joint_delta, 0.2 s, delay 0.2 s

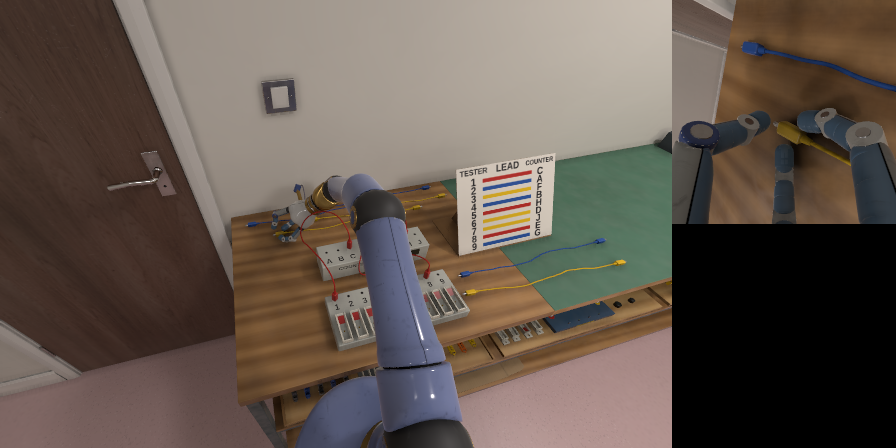R joints 9 65 9 60 47 54 75, 726 123 823, 24 67 -70, -23 -66 -71, 29, tips 0 -22 147, 19 11 146, -20 12 146. Torso joints 480. Base. Head -15 44. Camera 20 130 1509, 70 -19 -69, -26 -97 0

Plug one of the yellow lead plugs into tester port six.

R500502501500501497498494t500504500i497498500m503498500 B500500500
